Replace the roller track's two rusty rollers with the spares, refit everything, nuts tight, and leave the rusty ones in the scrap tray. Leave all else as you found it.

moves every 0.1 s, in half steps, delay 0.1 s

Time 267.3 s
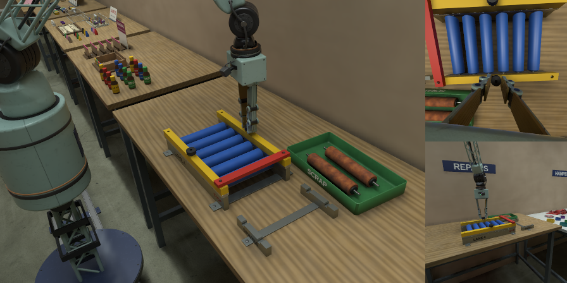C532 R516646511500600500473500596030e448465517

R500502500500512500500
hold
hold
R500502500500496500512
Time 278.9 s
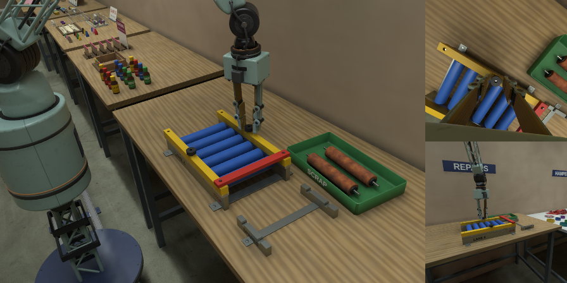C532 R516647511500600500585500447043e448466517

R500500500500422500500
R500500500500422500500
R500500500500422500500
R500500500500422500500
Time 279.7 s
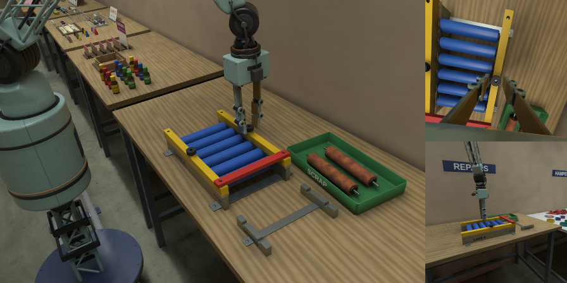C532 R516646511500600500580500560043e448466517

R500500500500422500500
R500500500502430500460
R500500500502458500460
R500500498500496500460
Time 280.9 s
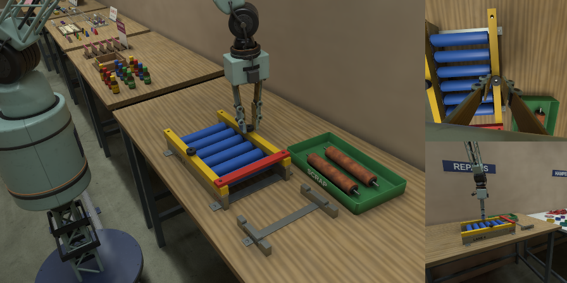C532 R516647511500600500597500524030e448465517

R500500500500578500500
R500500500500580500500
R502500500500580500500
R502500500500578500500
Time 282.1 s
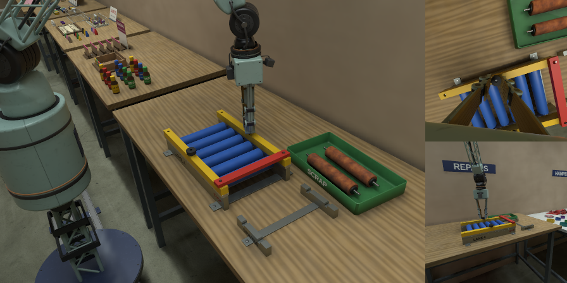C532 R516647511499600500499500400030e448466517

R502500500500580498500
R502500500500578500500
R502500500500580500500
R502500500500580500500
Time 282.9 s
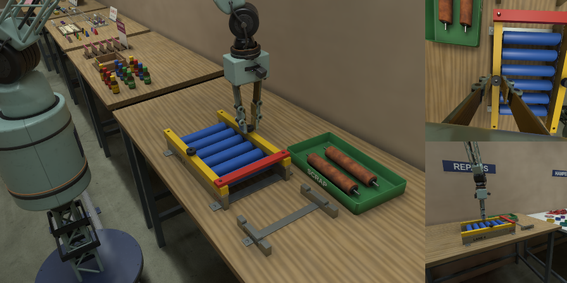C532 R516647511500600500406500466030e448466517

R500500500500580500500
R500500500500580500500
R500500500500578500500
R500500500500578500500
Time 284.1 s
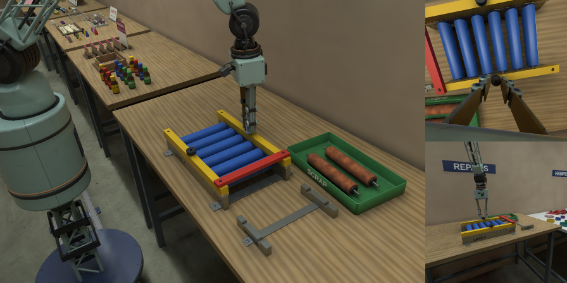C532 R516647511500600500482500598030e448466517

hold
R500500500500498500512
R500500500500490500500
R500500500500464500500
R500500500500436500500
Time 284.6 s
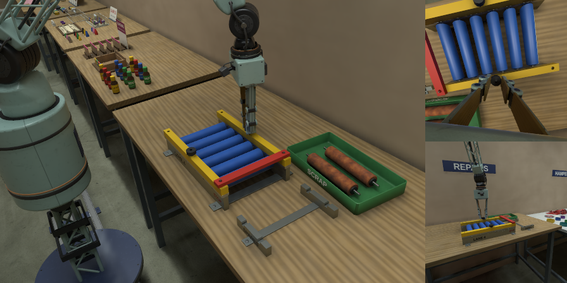C532 R516647511500600500480500598037e448466517

R500500500500422500500
R500500500500420500500
R500500500500420500500
R500500500500422500500
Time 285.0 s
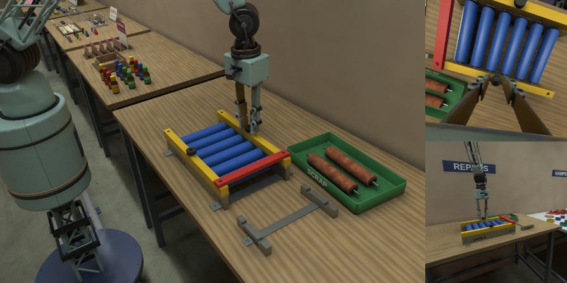C532 R516647511500600500432500574042e448466517

R500500500500422500500
R500500500500422500500
R500500500500422500500
R500500500500422500500
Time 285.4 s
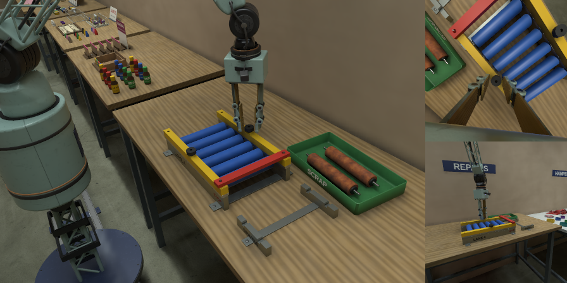C532 R516647511500600500402500522042e448466517

R500500500500422500500
R500500500500422500500
R500500500500422500500
R500500500500420500500
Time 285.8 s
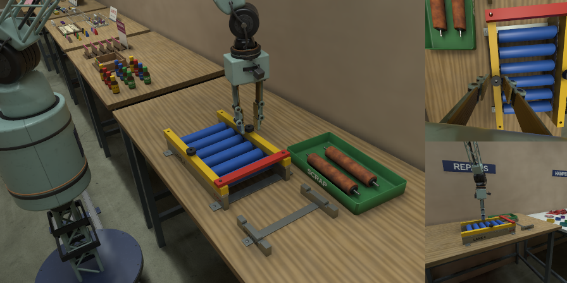C532 R516647511500600500407500463042e448466517

R500500500500420500500
R500500500500422500500
R500500500500422500500
R500500500500422500500
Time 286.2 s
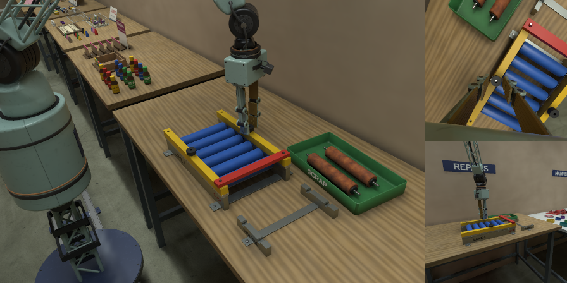C532 R516647511500600500445500416042e448466517

R500500500500422500500
R500500500500422500500
R500500500500422500500
R500500500500422500500
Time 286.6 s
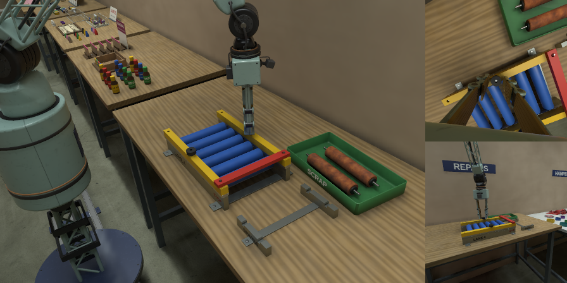C532 R516647511500600500502500400042e448466517

R500500500500422500500
R500500500500420500500
R500500500500422500500
R500500500500422500500
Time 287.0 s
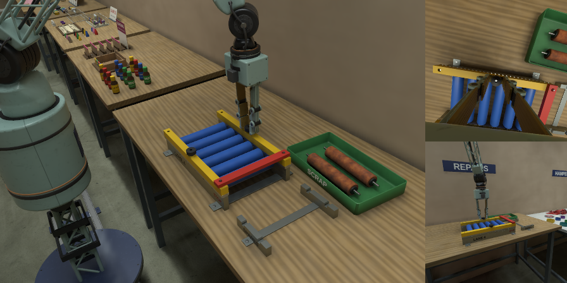C532 R516647511500600500559500419042e448466517

R500500500500422500500
R500500500500422500500
R500500500500422500500
R500500500500422500500
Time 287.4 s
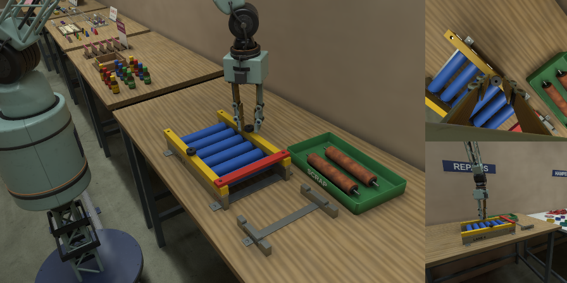C532 R516647511500600500594500467042e448466517

R500500500500420500500
R500500500500422500500
R500500500500422500500
R500500500500422500500
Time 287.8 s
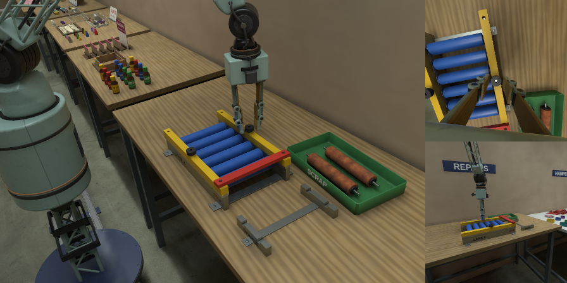C532 R516647511500600500596500527042e448466517

R500500500500422500500
R500500500500422500500
R500500500500422500500
R500500500500430500460
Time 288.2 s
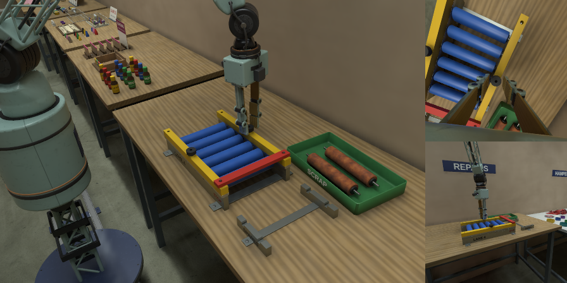C532 R516647511500600500564500576042e448466517

R500500500500458500460
R500500500500496500460
R502500500500538500500
R502500500500568500500
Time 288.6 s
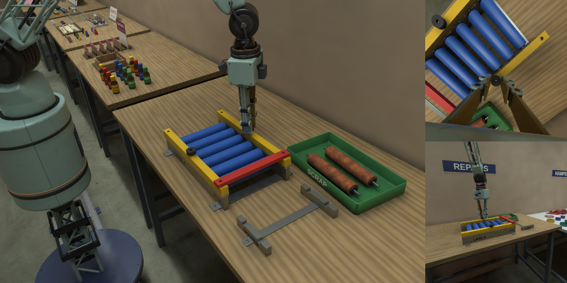C532 R516647511500600500538500593031e448466517

R502500500500580500500
R502500500500580500500
R500500500500580500500
R500500500500580500500
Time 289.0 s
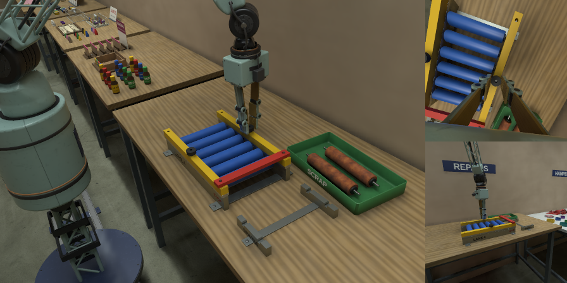C532 R516647511500600500581500559030e448466517

R500500500500580500500
R500500500500580500500
R500500500500580500500
R500500500500578500500
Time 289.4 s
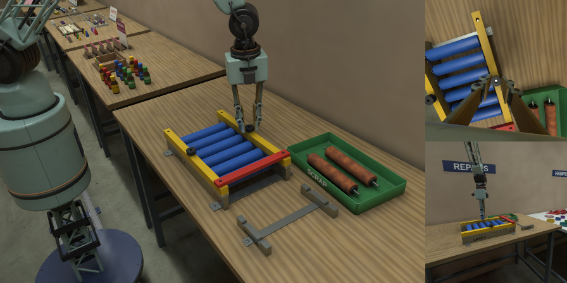C532 R516647511500600500600500502030e448466517

R500500500500580500500
R500500500500580500500
R500500500500580500500
R500500500500580500500
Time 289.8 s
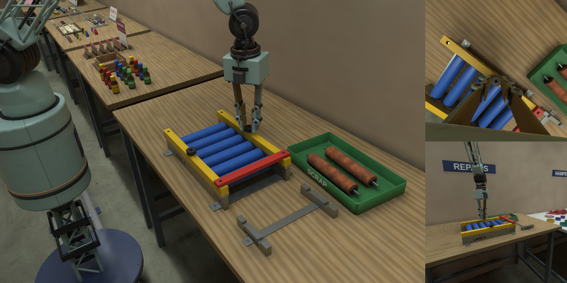C532 R516647511500600500579500438030e448466517

R500500500500580500500
R500500500500578500500
R500500500500578500500
R500500500500580500500
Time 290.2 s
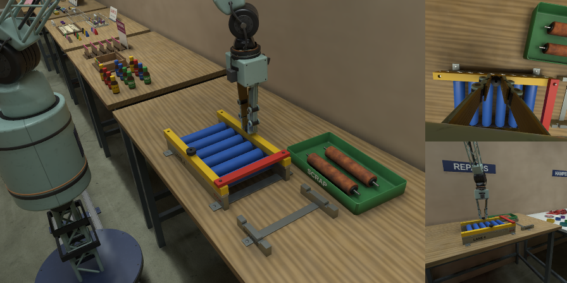C532 R516647511500600500536500407030e448466517

R500500500500580500500
R500500500500578500500
R500500500500578500500
R500500500500580500500
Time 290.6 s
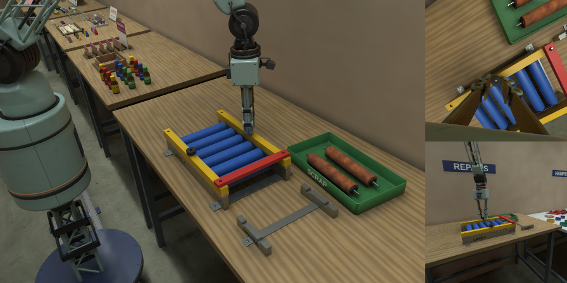C532 R516647511500600500477500403030e448466517

R500500500500580500500
R500500500500580500500
R500500500500580500500
R500500500500580500500
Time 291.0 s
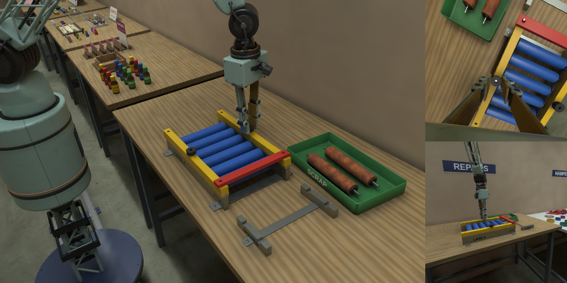C532 R516647511500600500425500434030e448466517

R500500500500578500500
R500500500500578500500
R500500500500580500500
R500500500500580500500
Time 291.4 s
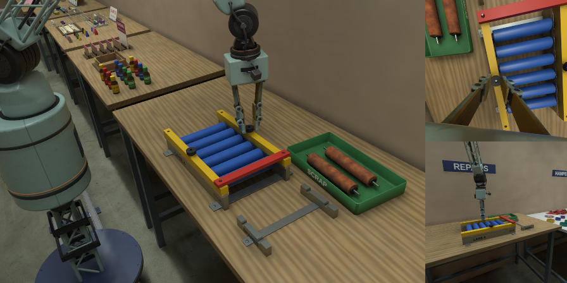C532 R516647511500600500401500489030e448466517

R500500500500578500500
R502500500500578500500
R502500500502578500500
R502500500502580500500
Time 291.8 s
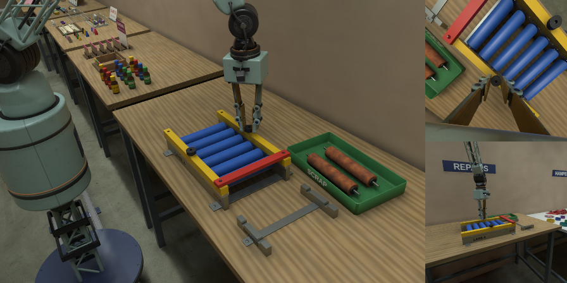C532 R516647511500600500412500548030e448466517

R502500500500580500500
R502500500500580500500
R502500500500580500500
R502500500500564500500
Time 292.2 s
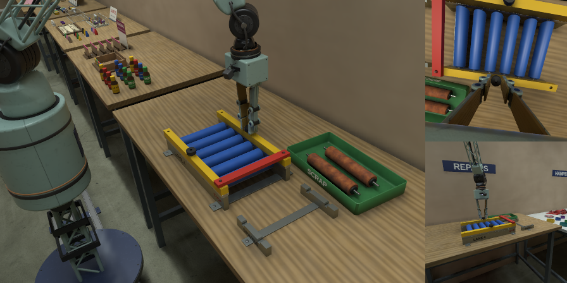C532 R516647511500600500456500590030e448466517

R502500500500532500500
hold
hold
R502500500500496498512
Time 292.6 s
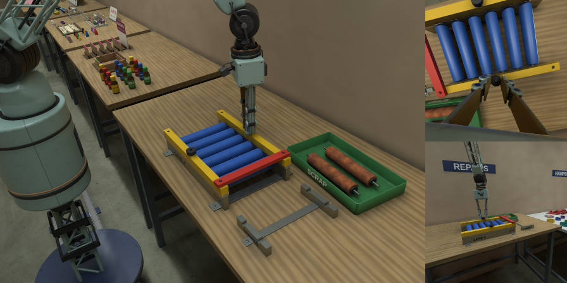C532 R516647511499600500484500599030e449466517

R502500500500488498500
R502500500500462500500
R502500500500434500500
R500500500502422500500
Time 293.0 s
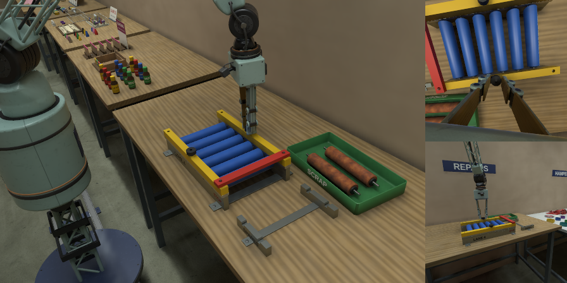C532 R516647511500600500471500596041e448466517

R498500500500420500500
R500500500500422500500
R500500500500422500500
R500500498500422500500
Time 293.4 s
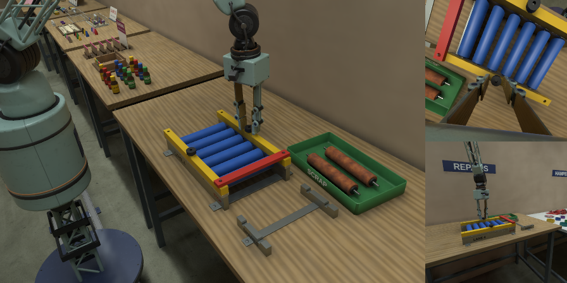C532 R516647511500600500422500563043e448466517

R500500500500422500500
R500500500500422500500
R500500500500422500500
R500500500500422500500
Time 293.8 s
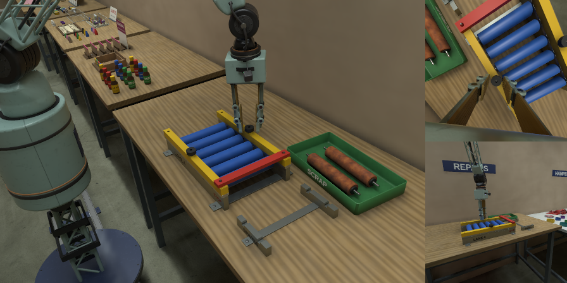C532 R516647511500600500400500508043e448466517

R500500500500422500500
R500500500500422500500
R500500500500422500500
R500500500500420500500
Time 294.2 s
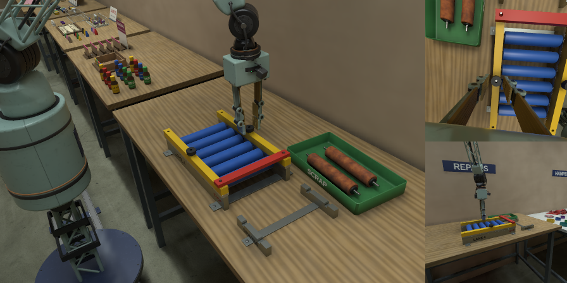C532 R516647511500600500414500450043e448466517

R500500500500422500500
R500500500500422500500
R500500500500422500500
R500500500500422500500
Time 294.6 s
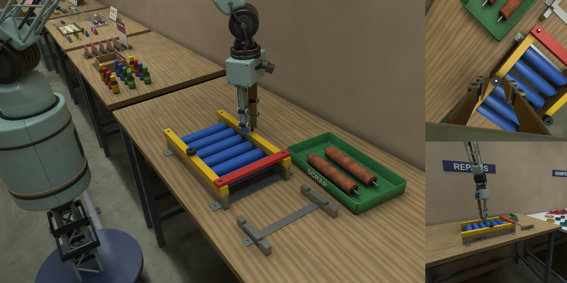C532 R516647511500600500458500409043e448466517

R500500500500422500500
R500500500500422500500
R500500500500422500500
R500500500500422500500
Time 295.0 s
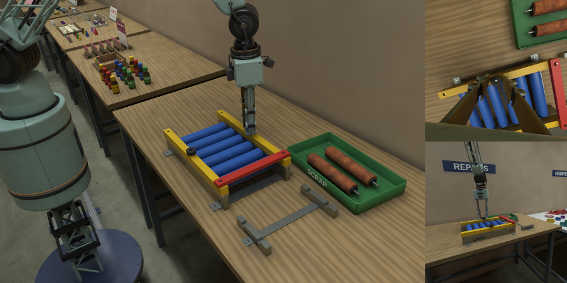C532 R516647511500600500517500401043e448466517

R500498500500420500500
R500500500500422500500
R500500500500428500460
R500500500500454500460
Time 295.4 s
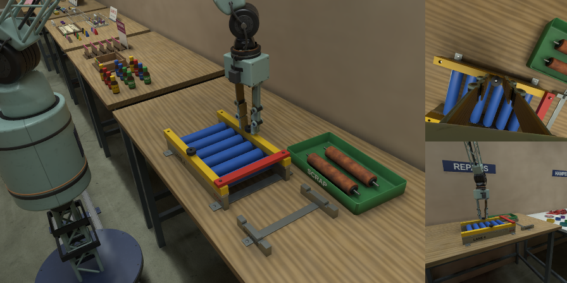C532 R516647511500600500570500428043e448466517

R500500500500486500460
R500500500500528500466
R500500500500564500500
R500500500500580500500
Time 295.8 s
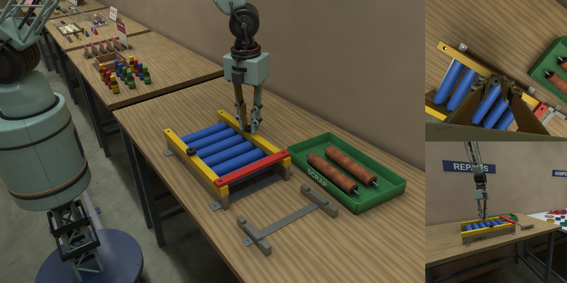C532 R516647511500600500578500437031e448466517

R500500500500580500500
R500500500500580500500
R500500500500580500500
R500500500500578500500
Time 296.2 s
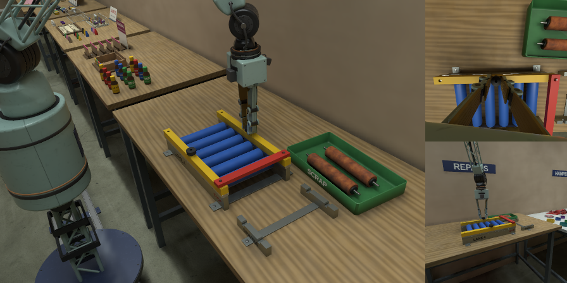C532 R516647511500600500528500404030e448466517

R500500500500578500500
R500500500500580500500
R500500500500580500500
R500500500500578500500
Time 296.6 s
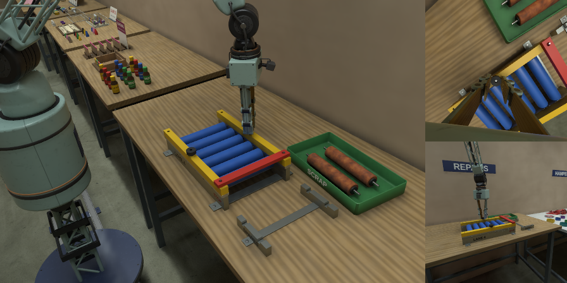C532 R516647511500600500468500405030e448466517

R500500500500578500500
R500500500500580500500
R500500500500580502500
R500500500500572502500
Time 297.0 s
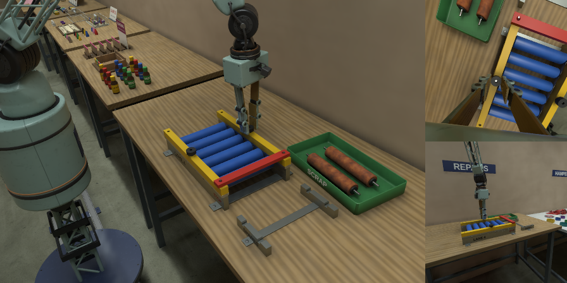C532 R516647511500600500419500441030e448466517

R500500500500562500500
R500500500500558500500
R500500500500556500500
R502500500500556500500
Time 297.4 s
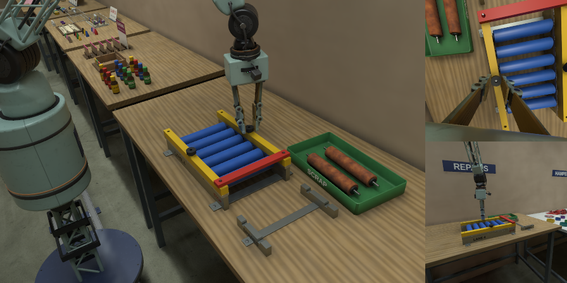C532 R516647511500600500401500485031e448466517

R500500500500556500500
R502500502500556500500
R502500502500554500500
R502500500500556500500
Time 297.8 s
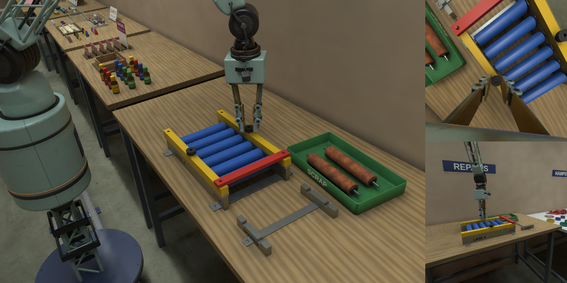C532 R516647511500600500404500527029e449466517

R500500500500558500500
R500500500500558498500
R500500500500560498500
R500500500500546500500
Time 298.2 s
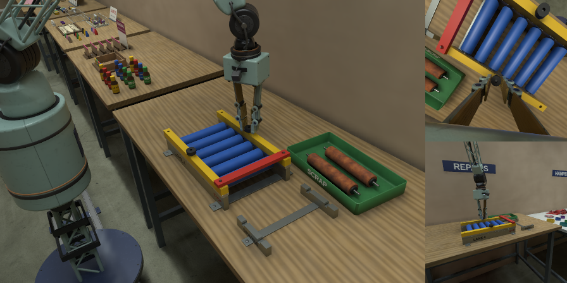C532 R516647511500600500422500562030e448466517

R502500500502522502500
hold
R500500500500504500500
hold
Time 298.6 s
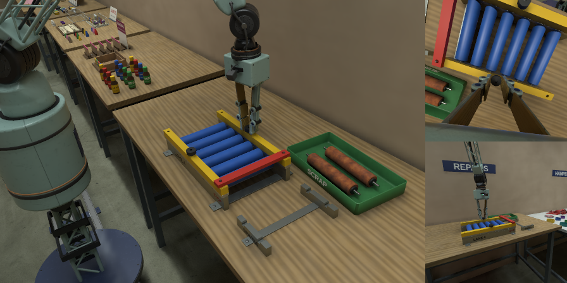C532 R516647511499600500435499576030e449466517

R500500500500504500512
hold
hold
hold
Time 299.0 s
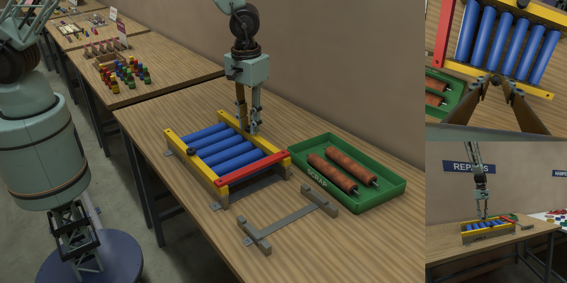C532 R516647511499600500436500577043e449466517

hold
hold
R500470500500500500537
R500438500
R498410500
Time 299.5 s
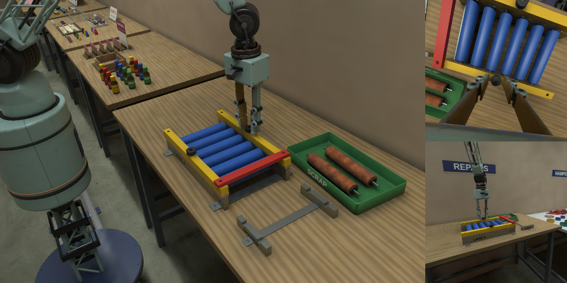C532 R516645511500600500436500577052e447465517

R500404500500500500500
R500400500
R500400500
R502414500
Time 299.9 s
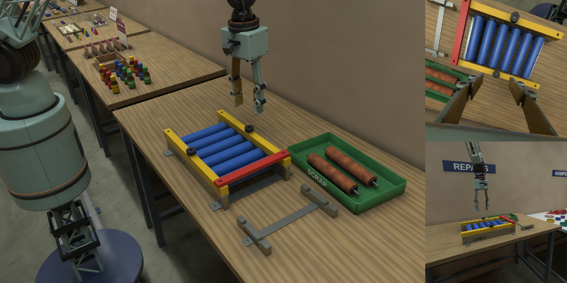C532 R516624511501600500436500577080e435453518

R500434500
R500466500
R500490500
hold
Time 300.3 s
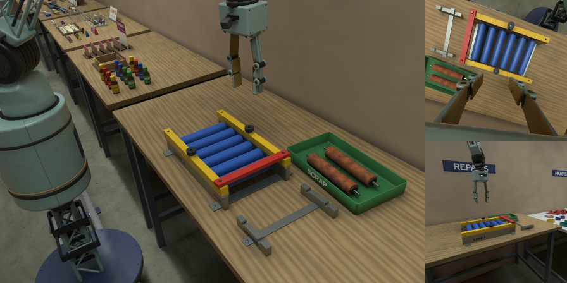C532 R516609511501600500436500577080e427447519

hold
hold
hold
hold
